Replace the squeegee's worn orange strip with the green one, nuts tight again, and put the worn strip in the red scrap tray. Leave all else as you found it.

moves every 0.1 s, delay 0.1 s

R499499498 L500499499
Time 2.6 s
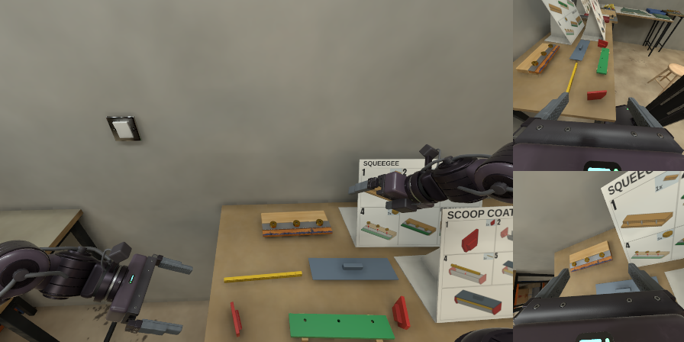C536 R577601358472575559592539494110e621530248 L464623306585552505507498400110e379582231 E478535

E490503
R500499499 E465511
L499500498 E432521
E403531
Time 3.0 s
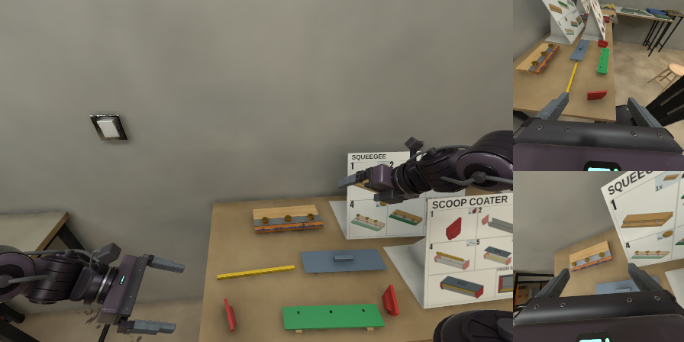C538 R559600367464575555592539506110e617529263 L454622301584553515520498402110e379581216 E471538

E387536
E389535
E408529
E441519
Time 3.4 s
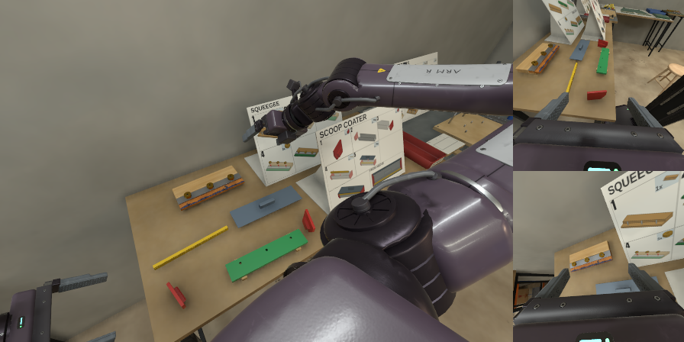C546 R490597380443575533579539547110e589526314 L426619273568552552562497422110e398578163 E444546

hold
hold
hold
hold
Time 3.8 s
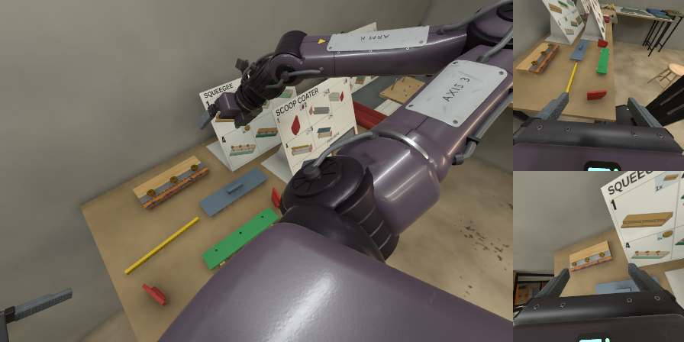C548 R474597379440575527574539555110e579525323 L422619265562552558570497428110e405577154 E438548

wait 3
R501495498e499497502 L501496499e500497501
R501489498e499491502 L501489499e500490501
R501483498e499484502 L501483498e499483501
R500477498e499480502 L500478498e499479501
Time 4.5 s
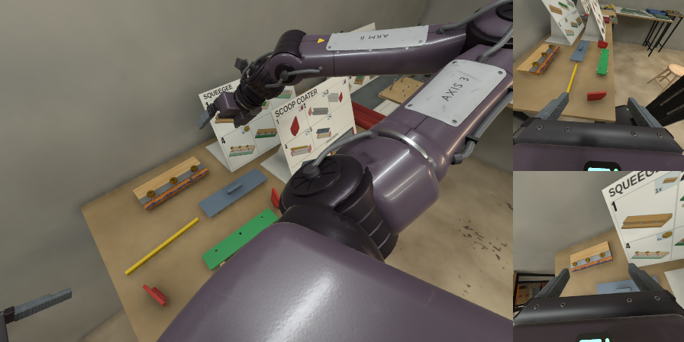C548 R474596379440575527574539555110e580524322 L422618266562552558570498428110e405576153 E438548

R500472499e499478501 L500473499e499478501
R501475499e499480501 L500475499e499479501
R501479499e499482502 L500479498e499481501
R500480498e499482502 L500480498e500481501
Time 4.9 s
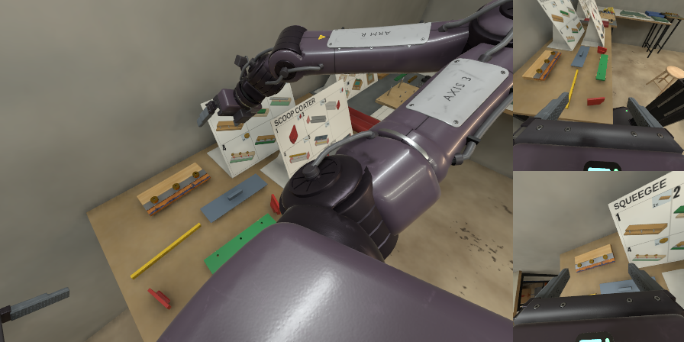C548 R474595379440575527574539555110e580524322 L422617266562552558570497428110e405576153 E438548

R500480498e499481502 L501480499e500481501
R500480498e499481502 L501481499e500481501
R501480499e499482502 L501481499e500481501
R501481499e499482502 L500481498e500481501
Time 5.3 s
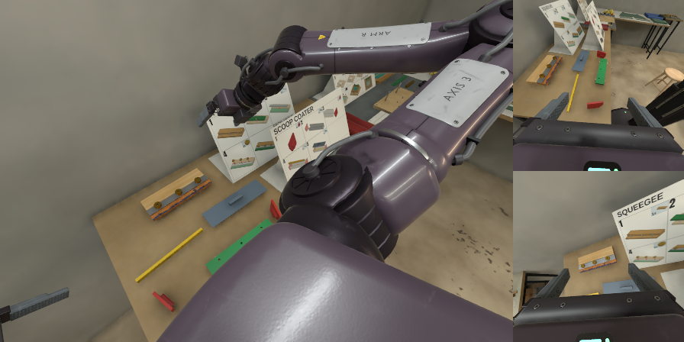C548 R474595379440575527574539555110e580524322 L422617266562552558570497428110e405576153 E438548

R501480498e499482502 L500481498e500481501
R500482498e499481503 L500482499e500481502
R500486498e498482504 L501487499e500483502
Re498490503 L501494498
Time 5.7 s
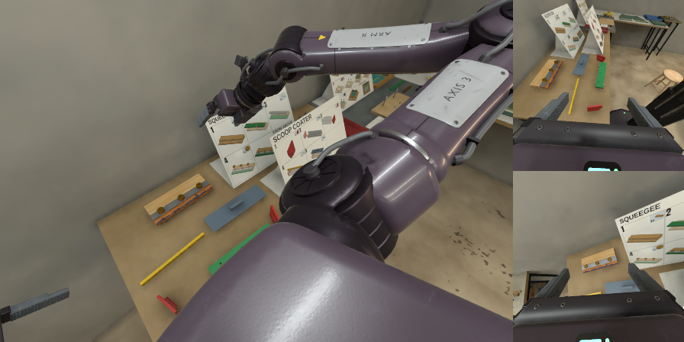C548 R474596379440575527574539555110e579524323 L422617266562552559570498428110e405576154 E438548

hold
hold
hold
hold
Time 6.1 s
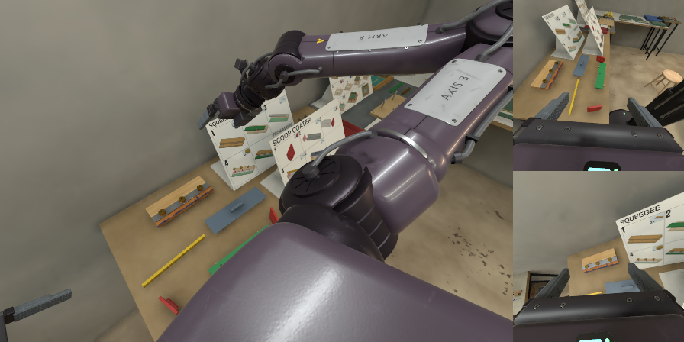C548 R474596379440575527574539555110e579525322 L422618265562552558570497428110e405577153 E438548

L496501499500500501460
L490504500498499502460
L481508501497498503460
L472513502496497505500
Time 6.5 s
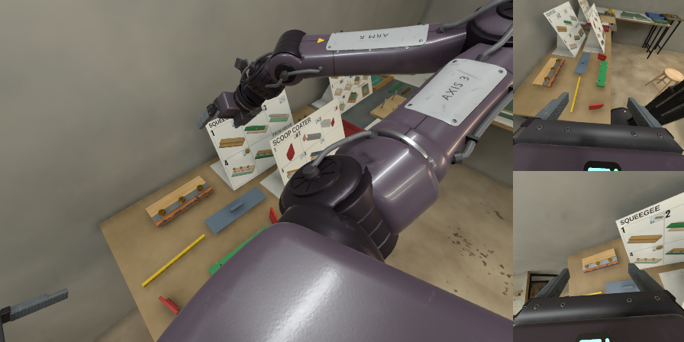C548 R474596379440575527574539555110e579525323 L417620266560556558571498429103e404577156 E438548

L466521502494497506460
L464527502494497506460
L467534502495496505460
L471539501495496505460
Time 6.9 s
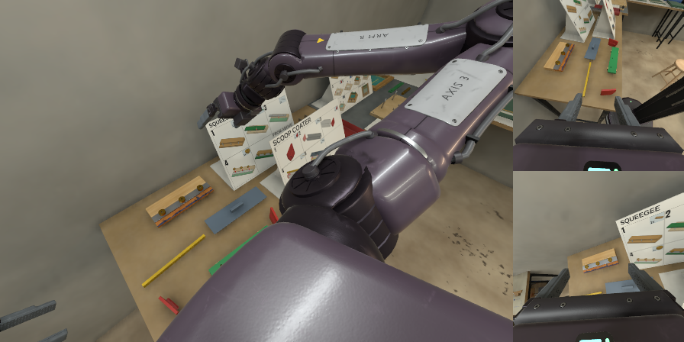C548 R474596379440575527574539555110e580525322 L402633268552565556574498433045e401576163 E438548

L473541501495497505468
L474541501496497505500
R501499499 L475542501496497505500
L476542500496497505500
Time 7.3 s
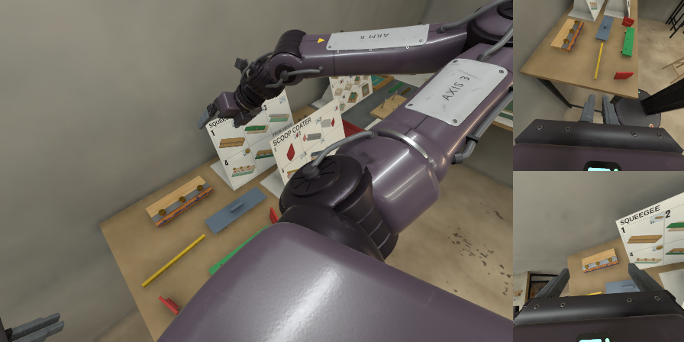C548 R474596379440575527574539555110e580525322 L390651269545572553577498437013e400579173 E438548

L478536501497497504500
L483530500498498504500
L488520499498498503500e500500518
L493512499e499497513
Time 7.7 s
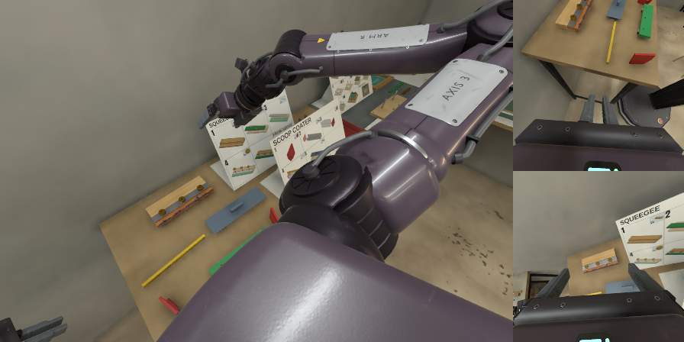C548 R474597379440575527574539555110e580525322 L382665269540576551579500439013e401581182 E438548

L497504499
L500501498500500501500
hold
hold
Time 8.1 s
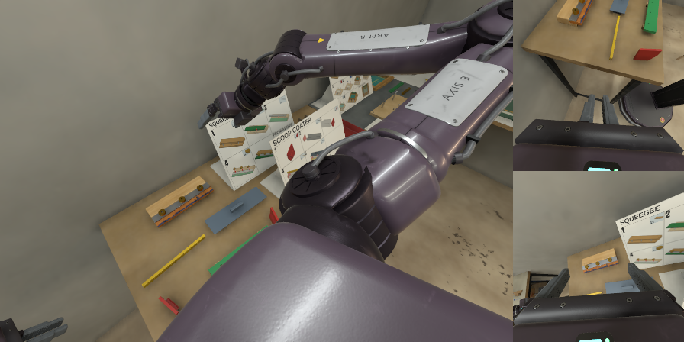C548 R474596379440575527574539555110e580525322 L381667269539576551580500439013e401580183 E438548

hold
hold
L501498499
L502498498
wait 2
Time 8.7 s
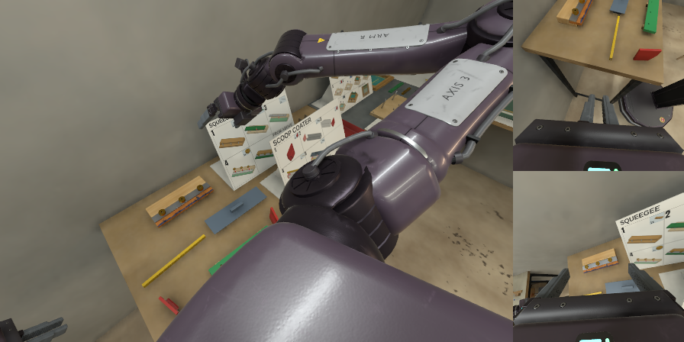C548 R474596379440575527574539555110e580525322 L381666269539577551580500440013e401580183 E438548

hold
hold
R499500498499501501500
R497503497497502501500
R495506496495503502500
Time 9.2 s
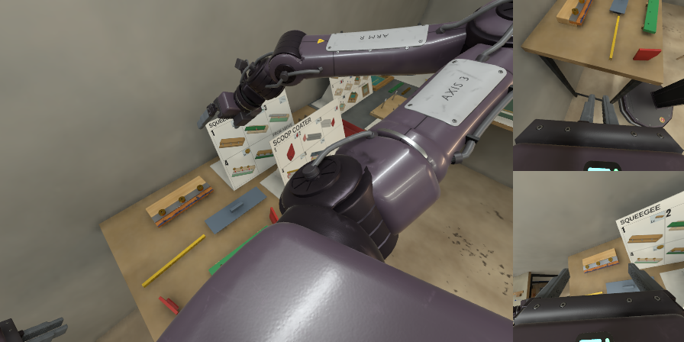C548 R473597378440575526574541553110e579525323 L381666269539576551580500440013e401580183 E438548

R493509495492505503500e496512512
R490512493489506503500e496515515
R488515491487507503500e493516517
R485517489485508504500e491518518
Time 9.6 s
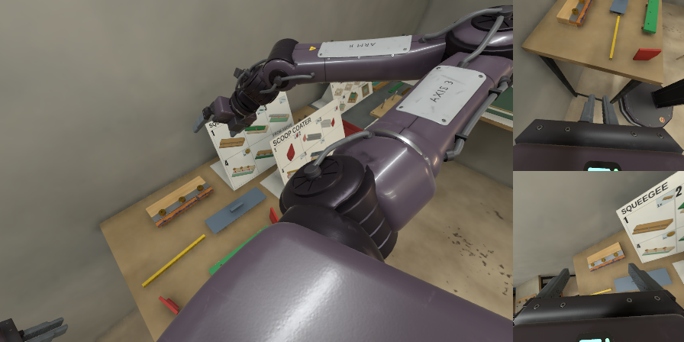C548 R469603376438576520576552538110e577531328 L381667269539577551580500440013e401580183 E438548

R482519487484509504500e487521520
R479521484482509503500e484522522
R476523480480510502500e481524523
R473525476478511501500e476525524
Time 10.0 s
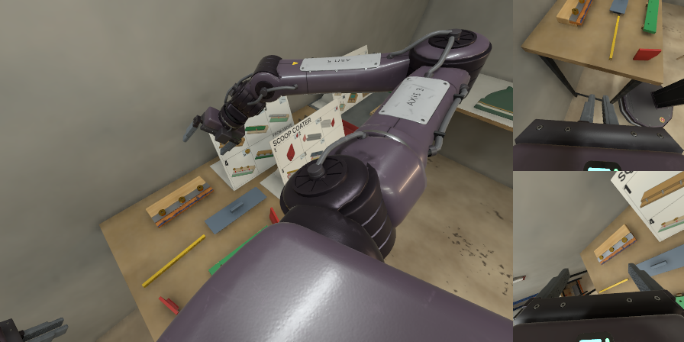C548 R459613370437577507577563511110e572540337 L381667269539577551580500440013e401580183 E438548

R471526473477511499500e473526524
R469526470477511498500e468525523
R469526465476511496500e466525522
R468525461476511494500e462525520
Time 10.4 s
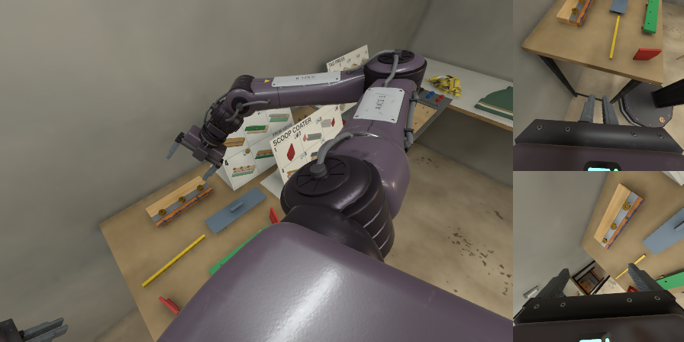C548 R446625357439578489578557475110e559550346 L381667269539577551580500440013e401580183 E438548

R468525458477511492500e458524519
R468524455479511490500e453523516
R469522453481511488500e449520513
R472521450482511485500e448515509
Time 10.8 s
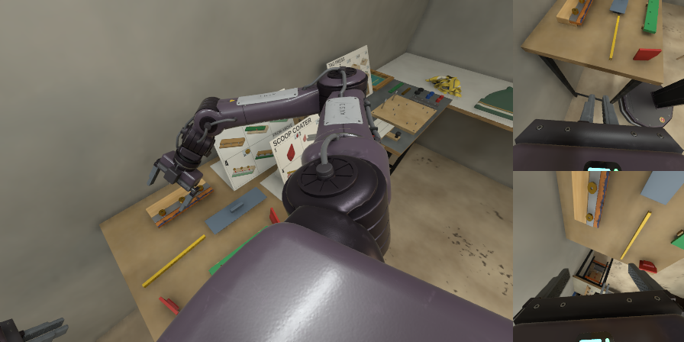C548 R431636338448580472578532446110e540560353 L381667269539577551580500440013e401580182 E438548

R475519450484510484500e447512505
R478518451486510483500e446510501
R481517452489511483500e444504498
R483514454493511482500e445500494
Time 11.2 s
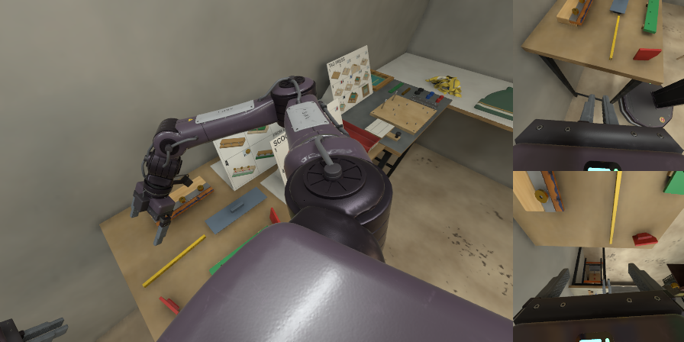C548 R421645316463584461571498430110e518564354 L382667269539576551580500440013e401580182 E438548

R486513457496510482500e444501489
R488512460498510483500e448497486
R491511464501511484500e450493483
R492509469503511485500e453492480
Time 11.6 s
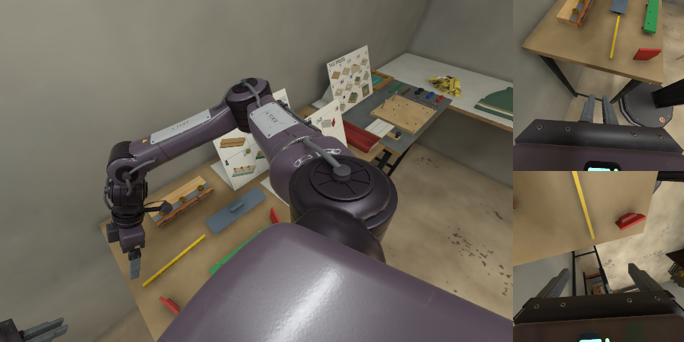C548 R415651299481591462556479420110e495562349 L382667269539576551580500440013e401580182 E438548

R493507474505511486500e455492477
R495507478507512488500e459492476
R495505481508512490500e464488475
R496504485509511491500e468490474
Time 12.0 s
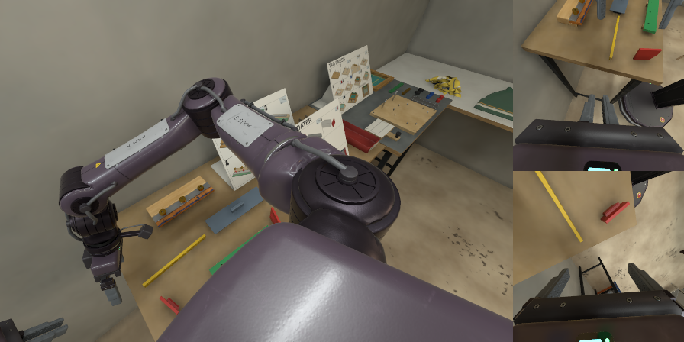C548 R412654289493596474536478409110e478558339 L382667269539576551580500440013e402580182 E438548

R495502488509510493500e472491474
R496501491509509495500e476489475
R496499493509509496500e478489475
R496499495508508497500e481492477
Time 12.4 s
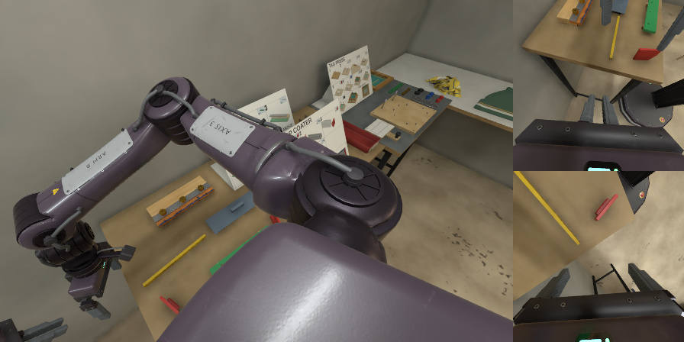C548 R410656285499599488520488403110e467554329 L382667269539576551580500440013e402580183 E438548

R496499497507507499500e485494480 Le499500506
R497499498506506500500e488495483
R498498498505505500500 Le501502506
R499499498504503500500e492497488
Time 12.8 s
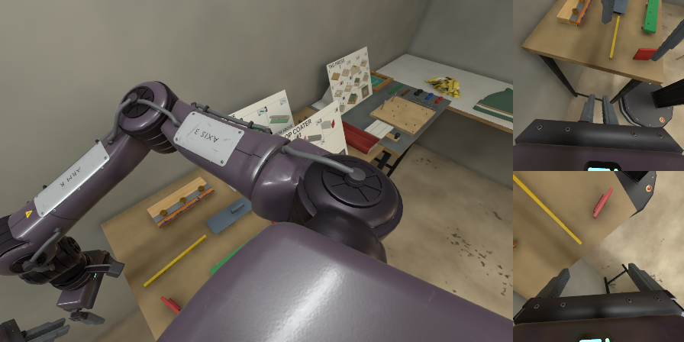C548 R407657284500600497511497401110e462552323 L382668270539576552580501439013e402581184 E438548

R500499500503502500500
hold
hold
R502500500
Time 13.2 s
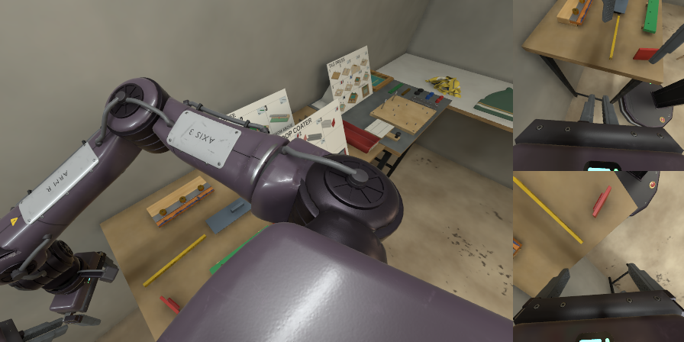C548 R407655284500600500509500400110e461550321 L382667269539576552580500440013e402580183 E438548

hold
hold
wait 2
R503499500
R503498500
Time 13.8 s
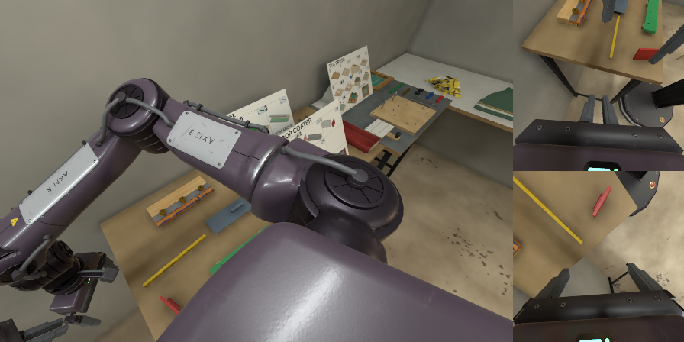C548 R407655284500600500509500400110e461550321 L382667269539576552580500440013e402580183 E438548

hold
hold
hold
B501498499
B504492497
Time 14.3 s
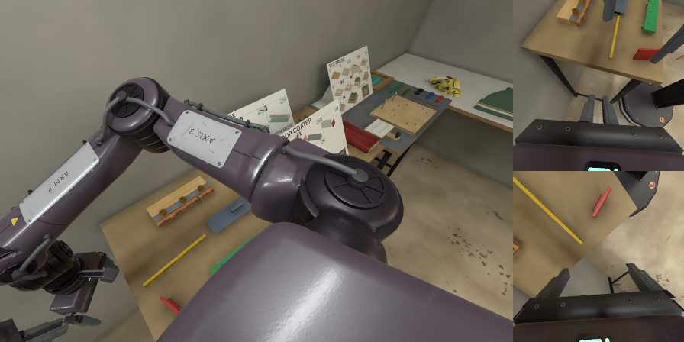C548 R407655284500600500509500400110e461550321 L382667269539576552580500440013e402580183 E438548

B509482493
B514470488
B518460484
B522453481
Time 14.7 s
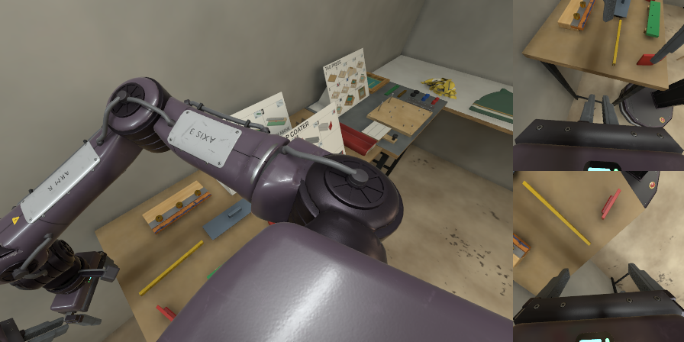C548 R407655285500600500509500400110e463550328 L382667271539576552580500440013e402581190 E438548

B524447479
B526443478
B526443478
B526444478
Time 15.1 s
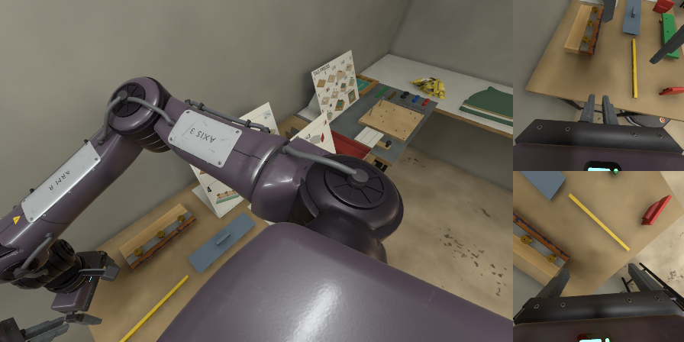C548 R407655284500600500509500400110e463549325 L382667270539576551580500439013e402580187 E438548

B524447478
B522452481
B519459484
B515468487
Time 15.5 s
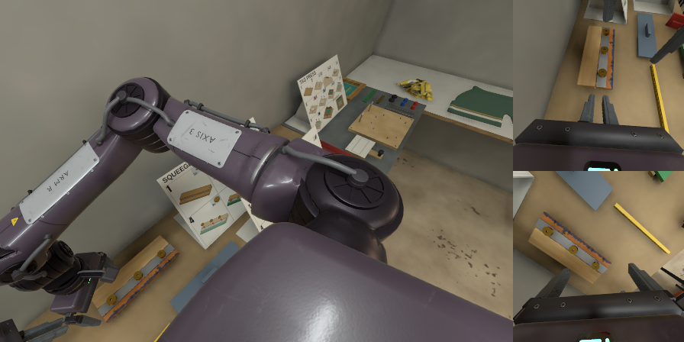C549 R407655283500600500509500400110e462549322 L382667269539577551580500439013e402580184 E438548

R501499497 B510478491
B505489496
hold
hold
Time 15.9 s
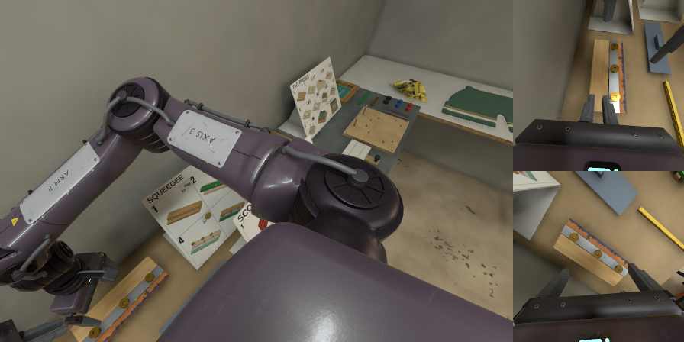C549 R407655282500600499509499400110e461549319 L382667268539577551580500439013e402580180 E438548

hold
hold
hold
hold
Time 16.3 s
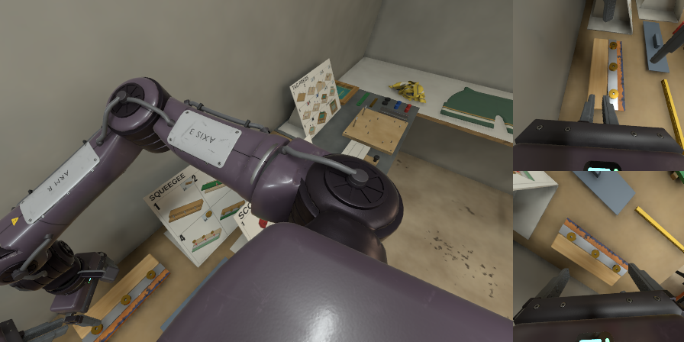C548 R407655284500600500509500400110e462550322 L382667270539576552580500440013e402581184 E438548

hold
hold
hold
R501499500 E510502
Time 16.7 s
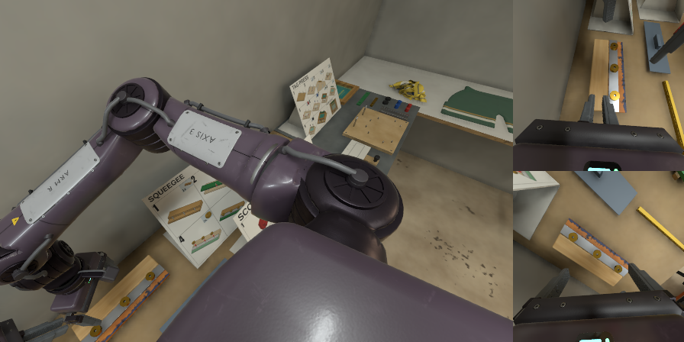C548 R407655284500600500509500400110e461550321 L382667269539576551580500440013e402580183 E438548

E533507
L502499501 E565514
E597521
E621527
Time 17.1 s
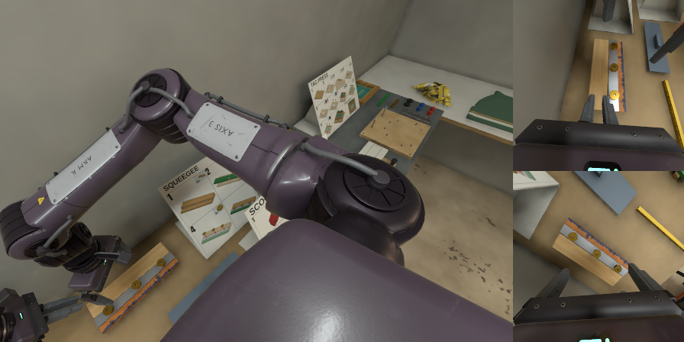C550 R418654300500600500492500400110e478549327 L390666290547576544568500427013e395580201 E448550

E632529
E628528
E610524
E579518
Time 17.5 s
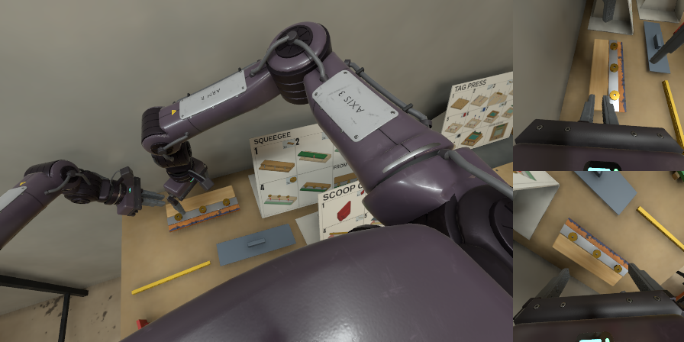C558 R467652335500600500440500420110e533546326 L439664341563576512519500402013e396577263 E480557

hold
hold
hold
hold
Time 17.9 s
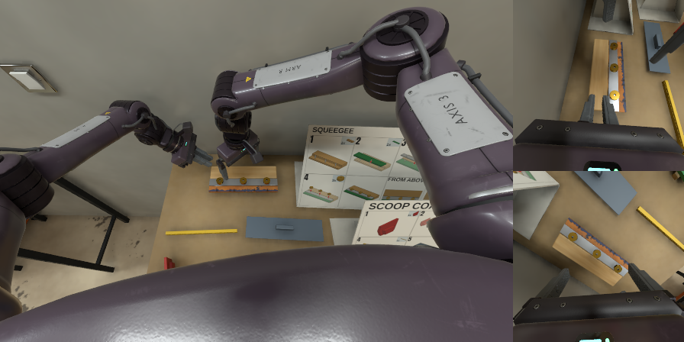C560 R489651340500600500425500434110e552546318 L463663352565576499498500400013e405576285 E492560

hold
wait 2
R502503499500500500460 L502502499
R502509499500500500460 L503505499
R503517499500500500460 L504508499e509500506
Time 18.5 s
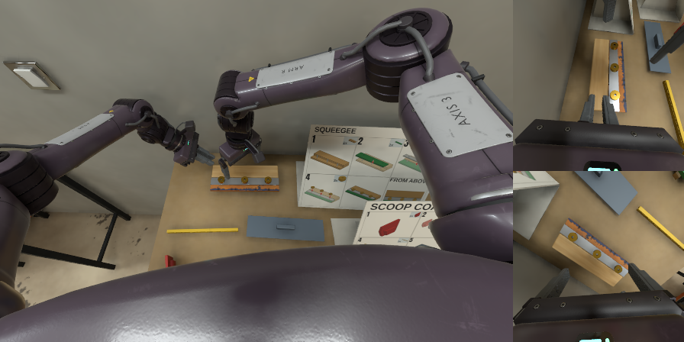C560 R490653340500600500425500434110e552547318 L464664352565576499498500400013e406577286 E492560

R504524500 L504509500e510499505
R504527500500500500460 L504507500e510500505
R503525500501500500460 L504506499500499500500e508501505
R503518500501500500466
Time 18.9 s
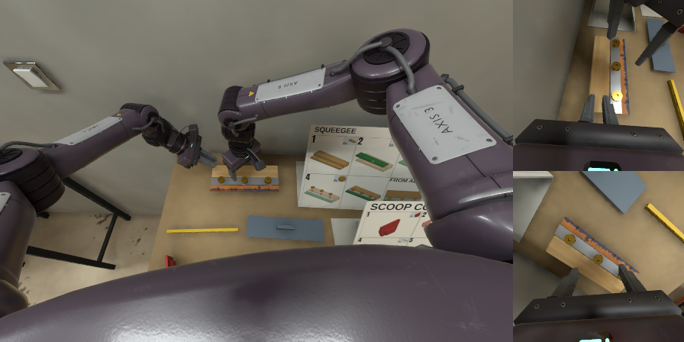C560 R491664340500600500425500434061e549553318 L465668353565576499498500400013e408577287 E492560

R502511499
R502504499
R501501498
hold
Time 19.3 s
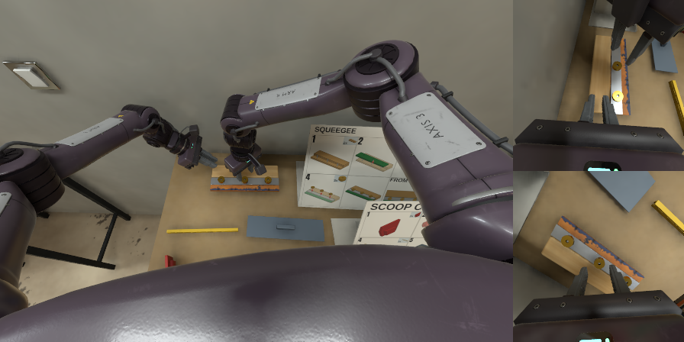C560 R491667340500600500425500434040e549555317 L465668353565576499499500400013e408577287 E492560

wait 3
L502499498
hold
L502499498
hold
hold
R501502499 L501502499
